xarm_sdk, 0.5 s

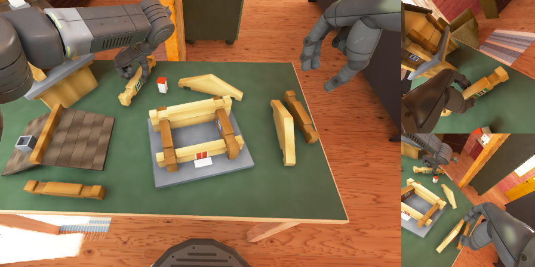R 420 -184 249, 0 0 -100, 96 27 0, 35, tips 15 22 124, 24 72 125, 6 72 125, -10 40 66, -22 39 60. L 654 211 32, 0 0 -100, -25 -97 0, 18, tips 15 -31 124, 23 -63 125, 6 -63 125, -10 -40 62, -21 -40 56. Base. Camera 163 1 458, 55 2 -83, 2 -100 0
right.set_servo_cartesian([419.7, -183.7, 249.5, -180.0, -0.2, 105.7])
right.set_gripper_position(313)
right.move_thumb(14.6, 21.7, 124.1)
right.move_index(24.1, 71.9, 125.2)
right.move_middle(6.2, 72.2, 124.8)
right.move_ring(-10.3, 40.4, 65.7)
right.move_little(-21.7, 38.7, 59.8)
left.set_servo_cartesian([654.0, 211.3, 31.5, 179.7, 0.2, -14.7])
left.set_gripper_position(155)
left.move_thumb(15.4, -30.8, 123.9)
left.move_index(23.4, -63.3, 125.3)
left.move_middle(6.5, -63.4, 124.8)
left.move_ring(-10.2, -39.8, 62.0)
left.move_little(-21.1, -39.8, 56.0)
base.move(0.0, 0.0, 0.0)

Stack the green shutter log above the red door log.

right.set_servo_cartesian([419.4, -183.5, 249.9, -180.0, -0.2, 105.7])
right.move_thumb(14.7, 21.6, 124.1)
right.move_middle(6.2, 71.8, 124.8)
right.move_ring(-10.3, 40.5, 65.2)
right.move_little(-21.4, 38.6, 59.9)
left.set_servo_cartesian([633.3, 180.7, 110.3, 179.8, 0.2, -24.0])
left.set_gripper_position(22)
left.move_thumb(16.4, -45.5, 120.0)
left.move_index(22.3, -54.0, 123.3)
left.move_middle(5.8, -54.5, 122.2)
left.move_ring(-10.2, -40.8, 58.1)
left.move_little(-21.0, -40.3, 52.6)
base.move(0.0, 0.1, 0.0)
